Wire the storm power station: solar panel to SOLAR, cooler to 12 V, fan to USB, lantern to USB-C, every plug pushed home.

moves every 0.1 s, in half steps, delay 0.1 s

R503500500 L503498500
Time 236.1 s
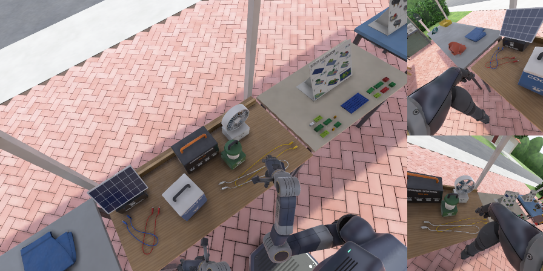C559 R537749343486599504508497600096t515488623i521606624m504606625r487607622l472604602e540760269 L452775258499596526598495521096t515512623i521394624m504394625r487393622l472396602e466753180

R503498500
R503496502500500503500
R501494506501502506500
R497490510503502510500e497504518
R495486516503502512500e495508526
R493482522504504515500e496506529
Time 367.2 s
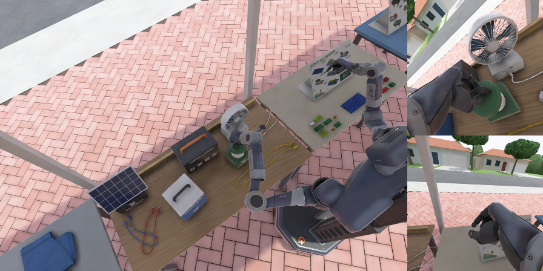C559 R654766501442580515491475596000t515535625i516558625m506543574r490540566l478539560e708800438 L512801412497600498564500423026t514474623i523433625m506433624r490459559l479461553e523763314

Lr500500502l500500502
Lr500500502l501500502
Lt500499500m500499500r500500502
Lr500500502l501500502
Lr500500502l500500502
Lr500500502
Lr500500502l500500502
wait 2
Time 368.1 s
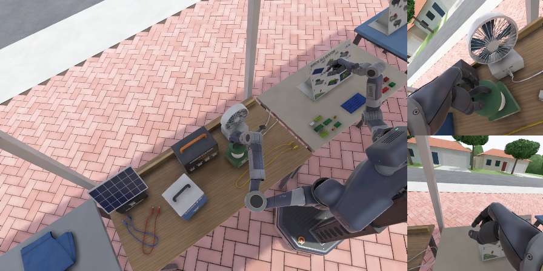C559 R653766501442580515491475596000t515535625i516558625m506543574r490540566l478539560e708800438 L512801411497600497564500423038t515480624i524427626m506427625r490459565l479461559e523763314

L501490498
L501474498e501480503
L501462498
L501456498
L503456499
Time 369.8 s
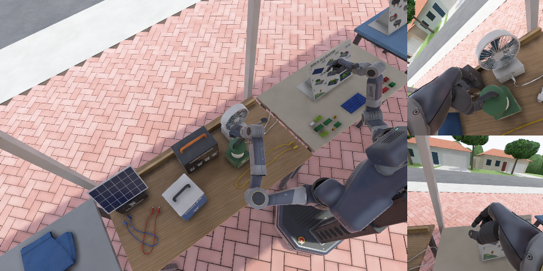C559 R653766501442580515491475596000t515535625i516558625m506543574r490540566l478539560e708800438 L512785412497600497564500423038t515480624i524427626m506427625r490459566l479461560e524755316

Lt500524501i495474500m499525471
Lt500527498i494474497m500524458
Lt500520497i494484496m501511466
Lm501504482
Lm501502493
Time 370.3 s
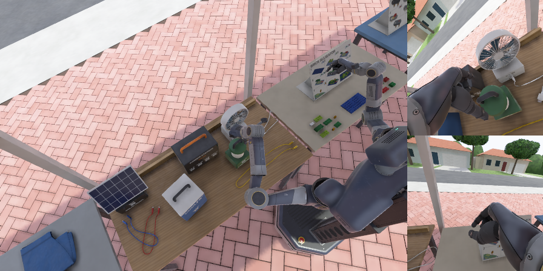C559 R653766501442580515491475596000t515535625i516558625m506543574r490540566l478539560e708800438 L512785412497600497564500423067t515509624i517396625m505456583r490459566l479461560e524755316

Lm500501496
L503500499t500497501i500504501
L520506506503506499500t500488502i500511502e499502497
L540514516507514497500t501484500i500512501
L558524525510520495500i500513495
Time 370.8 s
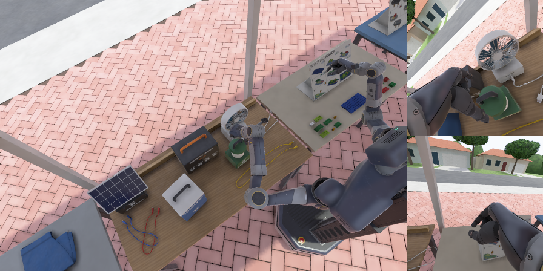C559 R653766501442580515491475596000t515535625i516558625m506543574r490540566l478539560e708800438 L514785412497600498563500422065t515508624i515400625m506457575r490459566l479461560e524755316

L574530533513526494500t500492494i500511490
L582536536513528494500t500490489i501513483e498538515
L583540537512528493500t500489484i501511487e498538518
Re497500501 L584546532511528490500t501490487i501510492e500546519
L582552528509526489500t501489492i501510498e501550517
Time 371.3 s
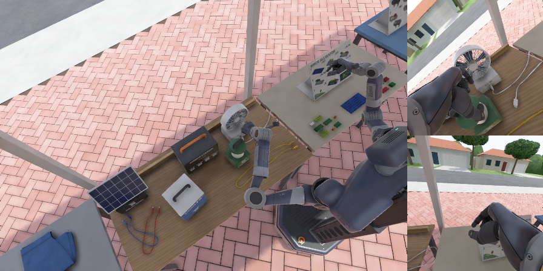C559 R653766501442580515491475596000t515535625i516558625m506543574r490540566l478539560e708800438 L534794422504600509543506410033t516487614i516422609m506457575r490459566l479461560e523764319

L579558524508526488500t501490498i501505500e505554522
L577562521504526486500t500496499i500504500e506552520
L576564518504524486500t500499500i500502500
L575566517502522485500
L574566514500522486500t500498500
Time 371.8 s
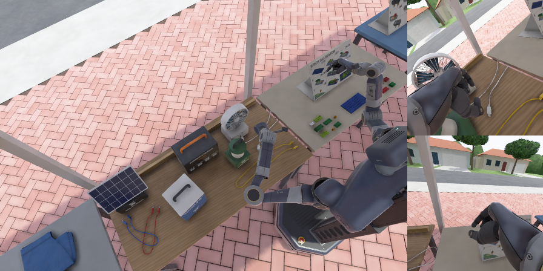C559 R653766501442580515491475596000t515535625i516558625m506543574r490540566l478539560e708800438 L556811429518598512521508403018t517477606i517431608m506457574r490459566l479461560e525778325

L573566511500522486500t500499500i500502500l500500499
L576566508498520485500t500495499i501506498m500500497r500500498l500500498e517544525
L575566505496520483500t500499500i500501500m500499500r500501500l501500500e519540526
L576566503495520482500i500498500m500500501e522544528
L576564503495518482500r500500501l500500501e525546528
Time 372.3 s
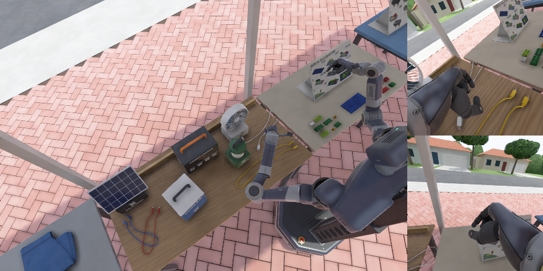C559 R654766501442580515491475596000t515535625i516558625m506543574r490540566l478539560e708800438 L577829432533594504502504400012t517473606i518435607m506457573r490460565l479461559e529791331

L570560502496516483500t501500500e526542526
L561552501495516485500
L545540500496512491500
L529524499499506494500
L515512498500502496500
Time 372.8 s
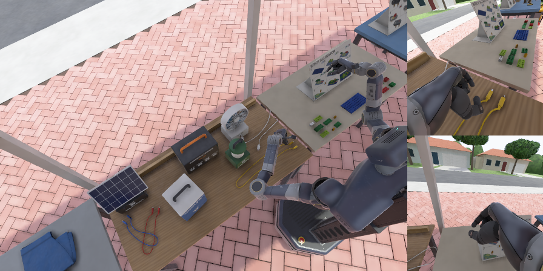C559 R654766501442580515491475596000t515535625i516558625m506543574r490540566l478539560e708800438 L595844433546589494487500401014t517474606i517432607m506457575r490460566l478461560e536801338

L504502498
L499498497500500500500
hold
L501500498
L515514495500498500500
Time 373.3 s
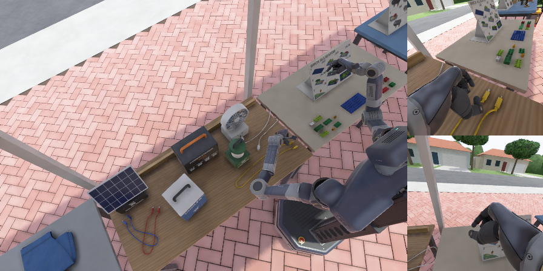C559 R654766501442580515491475596000t515535625i516558625m506543574r490540566l478539560e708800438 L597846433547588493485500401014t517474606i517432607m506457575r490460566l478461560e537803339

L529528492
L531536492500496500500
L528538494
L520534494500498500500e510512504
L509528496
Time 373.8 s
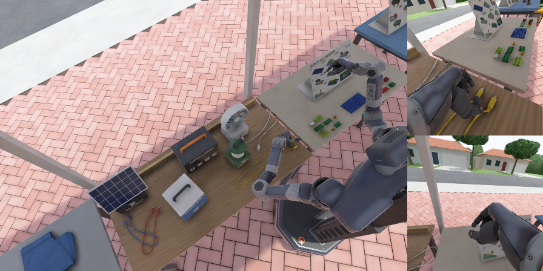C559 R654766501442580515491475596000t515535625i516558625m506543574r490540566l478539560e708800438 L603853432548588494488500401014t517474606i517432607m506457575r490460566l478461560e540807339

L502524497
L502522497
hold
L500506496
Lt499500501
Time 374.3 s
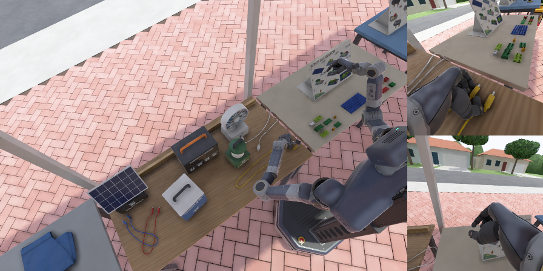C559 R654766501442580515491475596000t515535625i516558625m506543574r490540566l478539560e708800438 L605859431548588494488500401014t518474606i518432607m506457575r490460566l478461560e541809339

Li500501501
Lt499496501i500503501
Li500504501
Lt499495500i500505500
Li500505500
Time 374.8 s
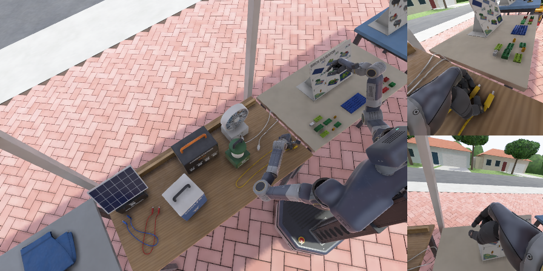C559 R654766501442580515491475596000t515535625i516558625m506543574r490540566l478539560e708800438 L605859431548588494488500401012t518473607i518434608m506457575r490460566l478461560e541809339

L501506498i500505500
Lt499497500i500505500
Lt499497500i500505500
Lt499496500i500505500
Lt499496500i500505500
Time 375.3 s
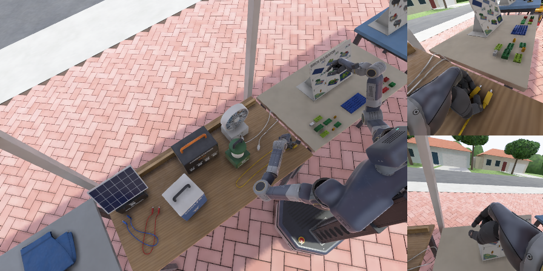C559 R654766501442580515491475596000t515535625i516558625m506543574r490540566l478539560e708800438 L605859431548588494488500401006t518470606i518440608m506457574r490460566l478461560e541809339

Lt499498499i500501499m500500499
Lt500496498i501504498m500500497r500500497l501499498
Lt500495498
Lm500500497r500500497l501500497
Lm500500497r500500497l500500498
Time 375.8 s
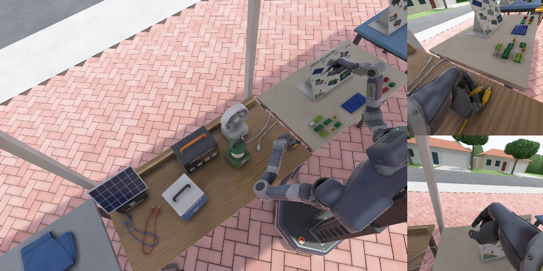C559 R654766501442580515491475596000t515535625i516558625m506543574r490540566l478539560e708800438 L605859431548588494488500401002t519467606i519443607m506457572r490460564l479460558e541809339

hold
Lm500500497r500500497l500500498
hold
Lt500496498i501505498m500500497r500499498l500499498
L499498497t500491496i501510496m500499498l500499498
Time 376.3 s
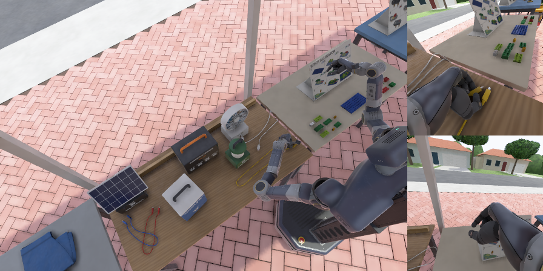C559 R654766501442580515491475596000t515535625i516558625m506543574r490540566l478539560e708800438 L605859431548588494488500401001t519466606i519443607m506457568r490460560l479460555e541809339

L499490497t501487493i503514492m500499498r500499498
L501482498t501486493i503514492m500499498l500499498
L501476498t501490496i502510495m500499498r500499498
L500466496t500494498i501507497m500499498l500499498
L499458497t501494498e487480506
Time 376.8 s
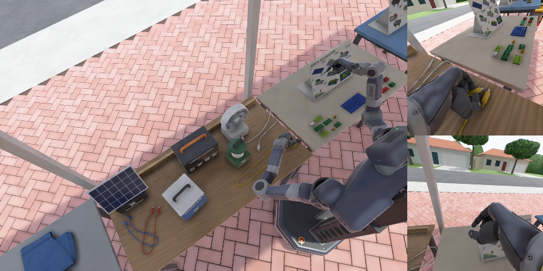C559 R654766501442580515491475596000t515535625i516558625m506543574r490540566l478539560e708800438 L605855431548588494488499401001t517465605i519444608m506455564r490458557l478459552e540808339

L499458497m500500499r499499499e487478509
L501466498e491484506
L501482498
hold
hold
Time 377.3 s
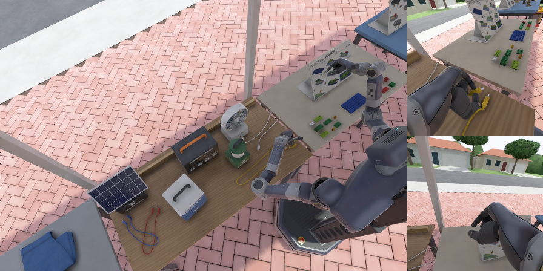C559 R654766501442580515491475596000t515535625i516558625m506543574r490540566l478539560e708800438 L605847431548588494488499401001t517465606i518444608m506455563r490457556l478458551e538804340

L483494489502492501500
L467488481502484501500
L450482470503476502500
L438480463504472505500
L432478461504468505500t501493497e490500430
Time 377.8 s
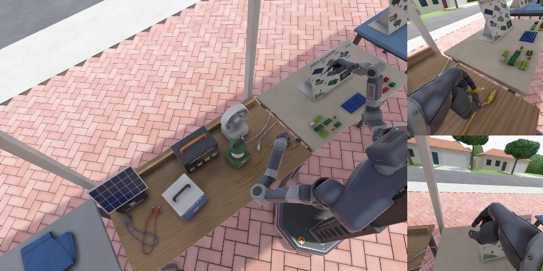C559 R654766501442580515491475596000t515535625i516558625m506543574r490540566l478539560e708800438 L596844427547588502502502400001t517465606i518444608m506455563r490457556l478458551e536805332

L430476460502466504500t501492496i502509495
L428476461501464506500t501490495i502510493
L429478459501464506500t502489495i503512493
L431478456502466504500t503487494i503513492
L432480454502466504500t503486493i503514492e515506436
